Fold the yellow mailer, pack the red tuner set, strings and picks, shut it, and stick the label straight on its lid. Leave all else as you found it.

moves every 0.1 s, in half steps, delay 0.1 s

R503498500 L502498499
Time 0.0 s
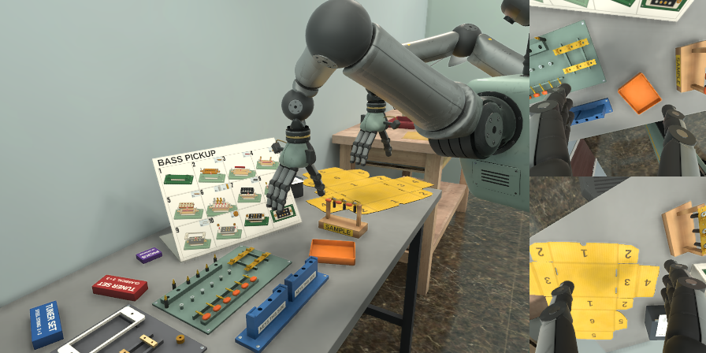C518 R588584545500600499416500446126t500425645i523574647m500574647r477574647e661495558 L520588470501600500585500553126t500576645i523426647m500426647r477426647e529494400

R503496500 L502494499
R503488498e497490500 L504488499e498488504
R503476498e497478500 L504476499e498476504
R504466499e497470500 L504466499e498466504
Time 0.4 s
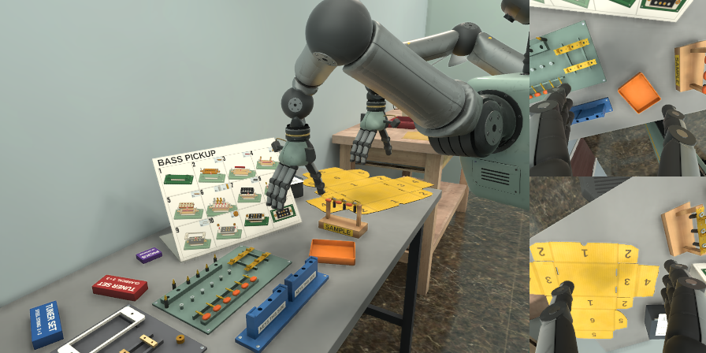C518 R588582545500600499416500446126t500425645i523574647m500574647r477574647e661494558 L520587470501600500585500553126t500576645i523426647m500426647r477426647e529493400

R504460499e497464500 L503458498e500460503
R503450500e498456497 L502450499e502454503
R502448499e498456497 L502448499e502454503
R503454498e497460500 L503454500e500458503
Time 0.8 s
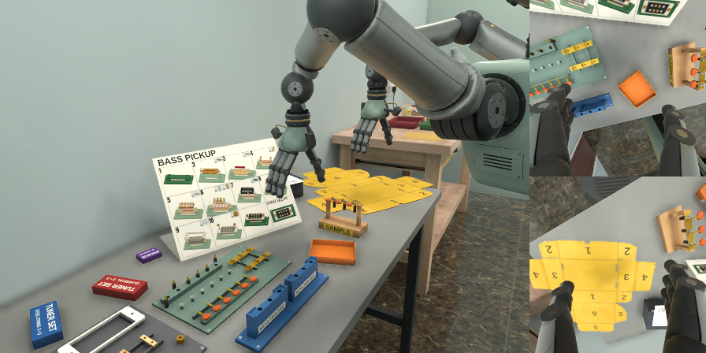C518 R588572545500600500416500446126t500425645i523574647m500574647r477574647e661486558 L520577470501600500584500554126t500576645i523426647m500426647r477426647e529485399

R503456498e497460500 L503454500e498458504
R503456500e497458500 L503454500e500456503
R503458500e497458500 L502456499e500456503
R503456498e497458500 L503456498e500456503
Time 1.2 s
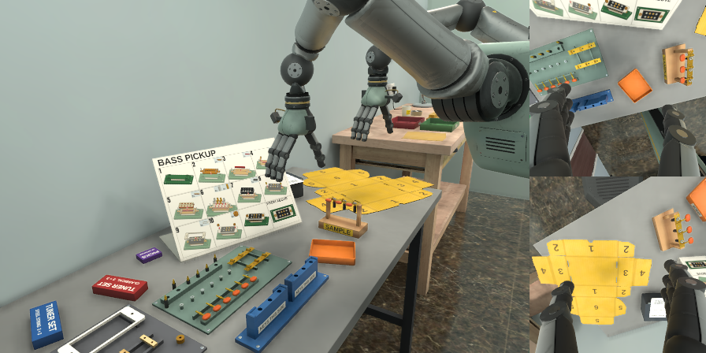C518 R588563545500600500416500446126t500425645i523574647m500574647r477574647e661476558 L520567470501600500584500553126t500576645i523426647m500426647r477426647e530475399

R503456498e497460500 L504456499e498458504
R503458500e497462500 L504458499e498458504
R503460500e497462500 L502458499e499458506
R503460498e497462500 L502460499e498460504
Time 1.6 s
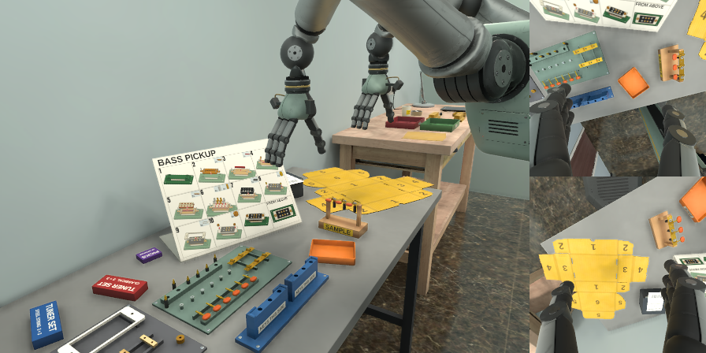C518 R588553545500600500416500446126t500425645i523574647m500574647r477574647e661467558 L520558470501600500585500553126t500576645i523426647m500426647r477426647e530466399

R503460498e497462500 L504460499e498460504
R503458500e497460500 L504458499e498458504
R503458500e497460500 L504454499e498456504
R503456498e497458500 L503456498e498456504
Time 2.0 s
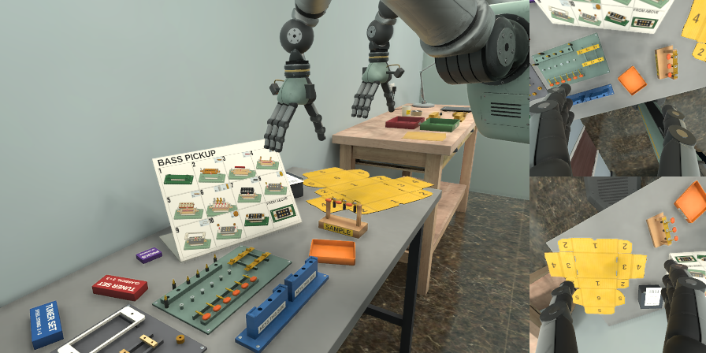C518 R588545545500600499416500446126t500425645i523574647m500574647r477574647e661458558 L520550470501600500585500553126t500576645i523426647m500426647r477426647e529457399

R503454498e497458500 L502454499e500456503
R504456499e497460500 L503456500e499458506
R504460499e497462500 L504460499e499460506
R504466499e496464501 L504464499e496462505
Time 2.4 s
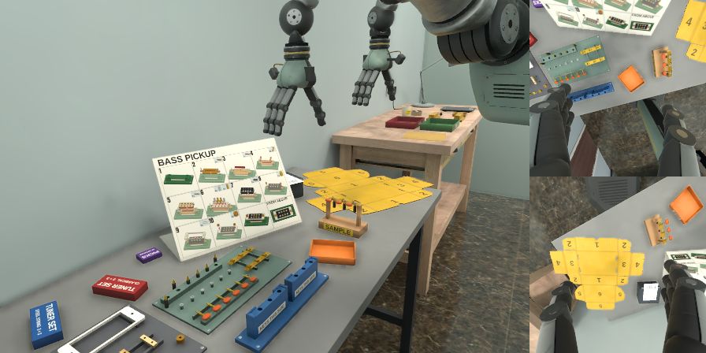C518 R588535545500600500416500446126t500425645i523574647m500574647r477574647e661449558 L520540470501600500585500553126t500576645i523426647m500426647r477426647e529448399

R503474500e494470502 L503472498e495468506
R503486500e496484501 L502484499e496480505
hold
hold
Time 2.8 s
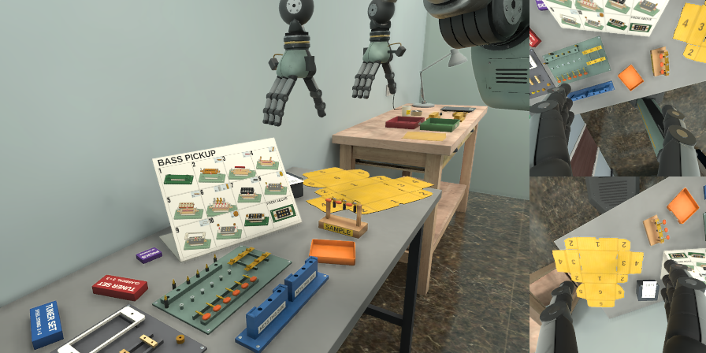C518 R588531545500600499416500446126t500425645i523574647m500574647r477574647e661443558 L519536470501600500585500553126t500576645i523426647m500426647r477426647e529441400

hold
hold
hold
B500498501
R503498498 B499492505
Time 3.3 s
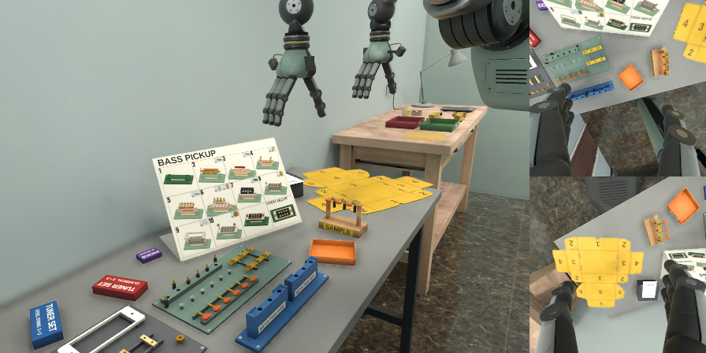C518 R588531545500600499416500446126t500425645i523574647m500574647r477574647e661443558 L519536470501600500584500553126t500576645i523426647m500426647r477426647e529442400

B497482511
B495471517
B494461522
B493453526
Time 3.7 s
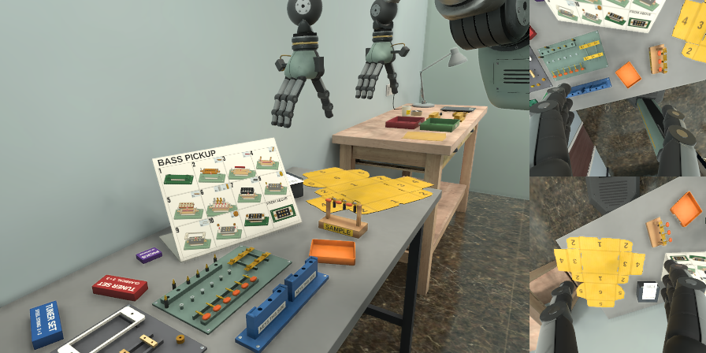C518 R592531546501600500418500442126t500425645i523574647m500574647r477574647e665443562 L526536468501600500582499557126t500576645i523426647m500426647r477426647e537441399

L508496501 B492446530
B491441534
B491437537
B492434538
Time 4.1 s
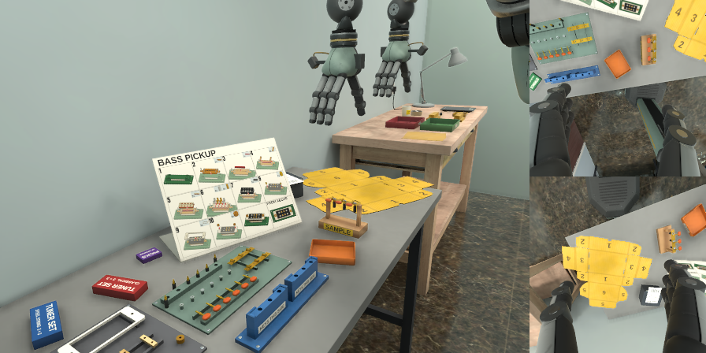C518 R606531550500600499424500435126t500425645i523574647m500574647r477574647e675443571 L548536467501600500577500564126t500576645i523426647m500426647r477426647e563441398

B492434538
B491434538
B491437537
B492442534
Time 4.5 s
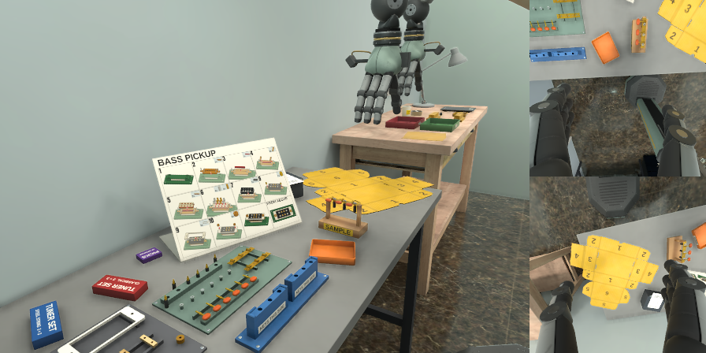C518 R620531557500600499432500426126t500425645i523574647m500574647r477574647e686443585 L572536467501600500569500573126t500576645i523426647m500426647r477426647e595441400

B493448530
B493454527
B494463522
B495472516
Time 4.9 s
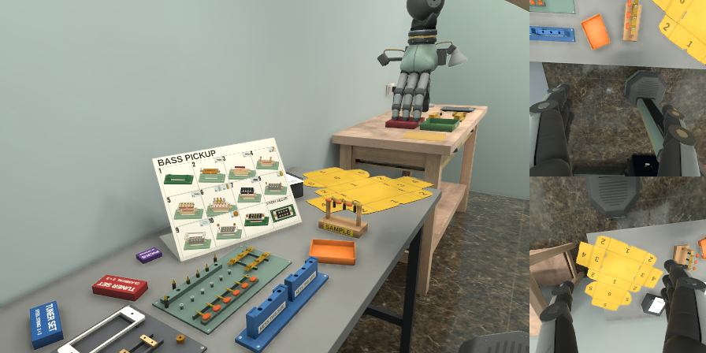C518 R631531563500600499439500421126t500425645i523574647m500574647r477574647e694443598 L591536469501600500562500579126t500576645i523426647m500426647r477426647e621442405

B497481511
hold
hold
hold
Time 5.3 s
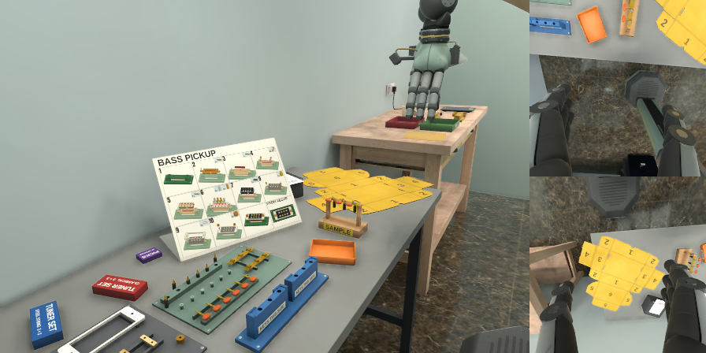C518 R634531565500600499441499419126t500425645i523574647m500574647r477574647e696443603 L597535470500600500560500580126t500576645i523426647m500426647r477426647e631442407

hold
hold
hold
hold
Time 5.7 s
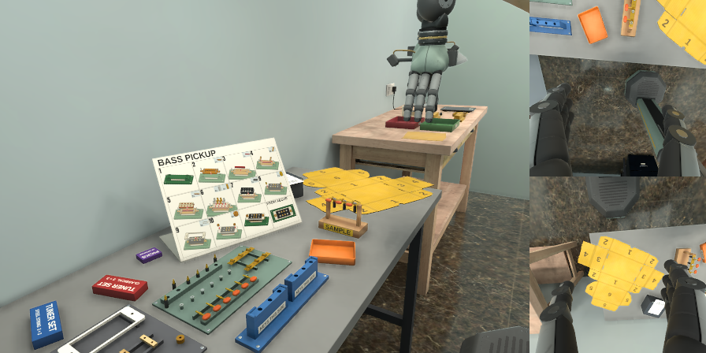C518 R633531564500600500441500419126t500425645i523574647m500574647r477574647e696443602 L596536469501600500560499580126t500576645i523426647m500426647r477426647e630442407

hold
hold
hold
hold
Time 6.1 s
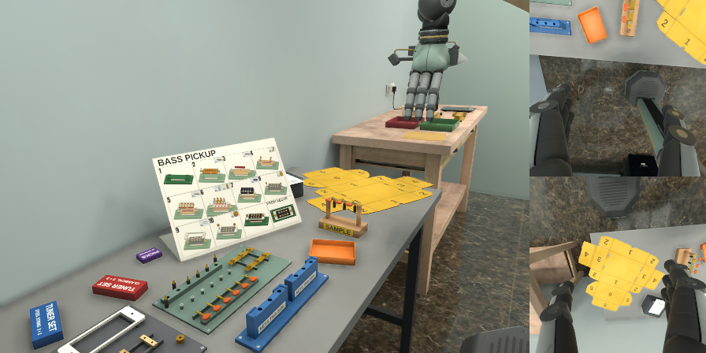C518 R634531564500600500441500419126t500425645i523574647m500574647r477574647e697443602 L596536470501600500560500580126t500576645i523426647m500426647r477426647e630442407

hold
L506500498500496500500
L504504495503490500500
L502508489503484500500
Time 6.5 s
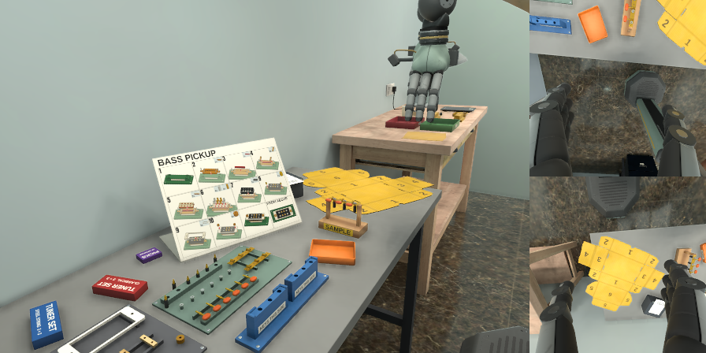C518 R634531564500600500441500419126t500425645i523574647m500574647r477574647e697443603 L596536469501600500558499582126t500576645i523426647m500426647r477426647e630442407

L501514484504480499500e503516483
L503520483507476500500e505522479
L506524484507470500500
L510530486508466497500
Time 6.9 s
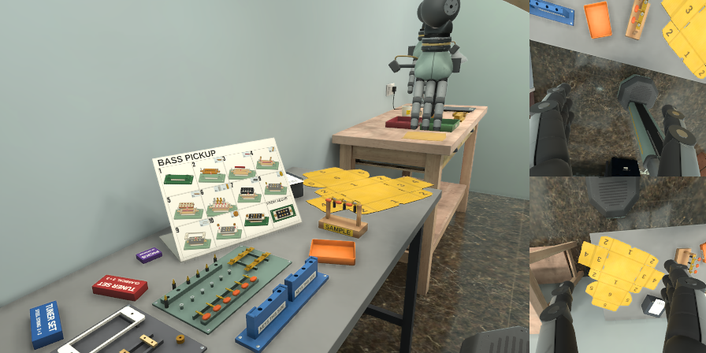C518 R633531564500600500441500419126t500425645i523574647m500574647r477574647e696442602 L596540466501600505543495590126t500576645i523426647m500426647r477426647e632446402

L512536489508462494500
L514542495508460494500
L518548502510460493500
L524552510510458490500e497566478
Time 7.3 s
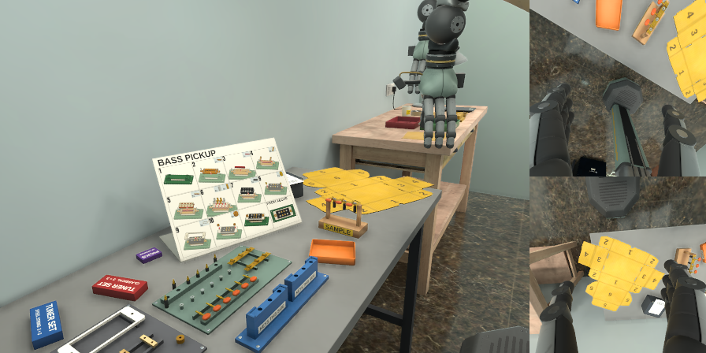C518 R634531564500600500441500419126t500425645i523574647m500574647r477574647e696442603 L598549465503599512515488598126t500576645i523426647m500426647r477426647e632457395

L528554519509458489500e490578483
L534558530509458489500e488584487
L539560544510458486500e484586494
L543556557508462484500e474586509
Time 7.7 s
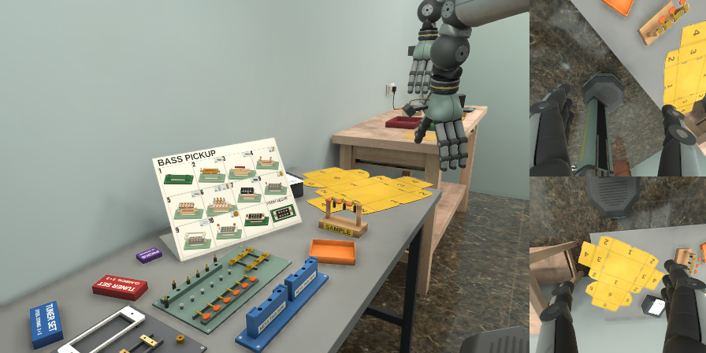C518 R634531564500600500441500419126t500425645i523574647m500574647r477574647e697443603 L604562470507598521482481596126t500576645i523426647m500426647r477426647e631472391

L548554567507464483500
L552550576506468484500e465586530
L557544580504470485500e461576542
L558534584502474486500e456564556
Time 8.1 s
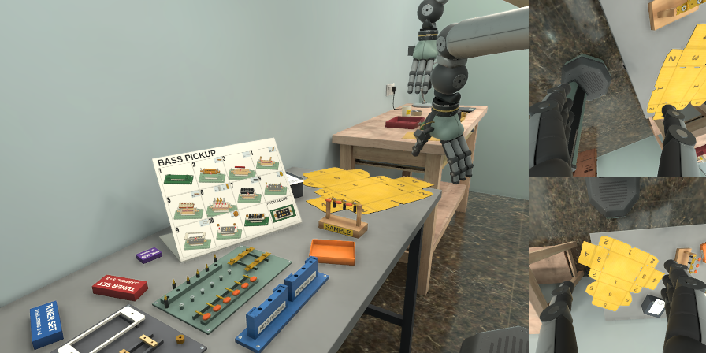C518 R633531564500600500441500419126t500425645i523574647m500574647r477574647e696442603 L614574486513595528455480587126t500576645i523426647m500426647r477426647e625491395

L563530585501476487500e455558561
L563524581497478490500e452544571
L561520575494482492500e450532578
L558514567494484495500e453522583
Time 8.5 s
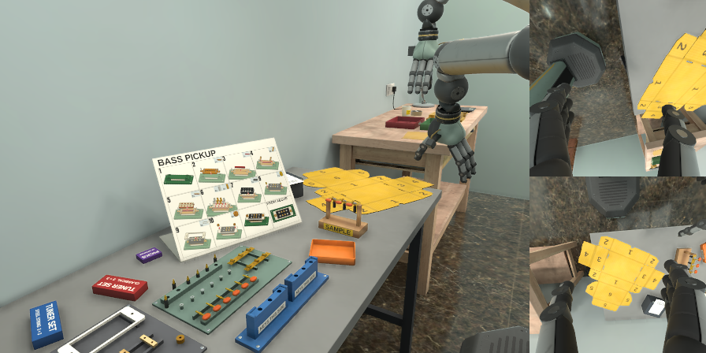C518 R634531564500600500441500419126t500425645i523574647m500574647r477574647e697443603 L627580504516594530439486578126t500576645i523426647m500426647r477426647e616503408

L555512556493484500500e456508583
L548512547492486503500e458494586
L540508538492488506500e463486586
L531508527491488509500e468478582
